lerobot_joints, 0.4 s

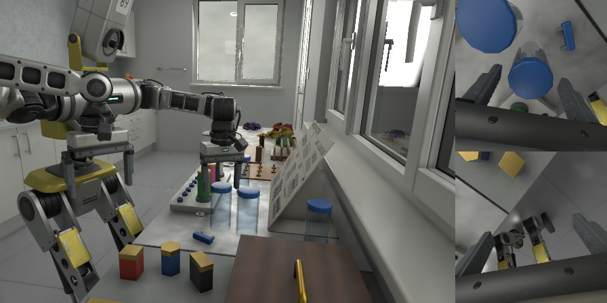R joints 129 58 -125 123 -74 79 -106, 361 -240 181, 0 0 -100, -30 -95 0, 110. L joints 84 14 -81 75 82 -96 20, 500 33 126, 0 0 -100, -65 -76 0, 80. Torso joints 325. Base. Camera 895 -660 420, -46 85 -24, 87 49 3
{"right_j1.pos": 129.1, "right_j2.pos": 58.4, "right_j3.pos": -125.0, "right_j4.pos": 122.8, "right_j5.pos": -73.6, "right_j6.pos": 79.4, "right_j7.pos": -106.0, "right_grip.pos": 100, "left_j1.pos": 83.7, "left_j2.pos": 13.7, "left_j3.pos": -81.1, "left_j4.pos": 75.1, "left_j5.pos": 82.3, "left_j6.pos": -95.5, "left_j7.pos": 20.4, "left_grip.pos": 72, "t1.pos": 325.2, "forward.pos": 0.0, "left.pos": 0.0, "turn_left.pos": 0.0}

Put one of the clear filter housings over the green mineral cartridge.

{"right_j1.pos": 129.1, "right_j2.pos": 58.4, "right_j3.pos": -125.0, "right_j4.pos": 122.8, "right_j5.pos": -73.6, "right_j6.pos": 79.4, "right_j7.pos": -106.0, "right_grip.pos": 100, "left_j1.pos": 83.1, "left_j2.pos": 13.7, "left_j3.pos": -81.4, "left_j4.pos": 75.1, "left_j5.pos": 81.8, "left_j6.pos": -94.9, "left_j7.pos": 20.3, "left_grip.pos": 72, "t1.pos": 325.2, "forward.pos": -0.2, "left.pos": 0.0, "turn_left.pos": 0.0}
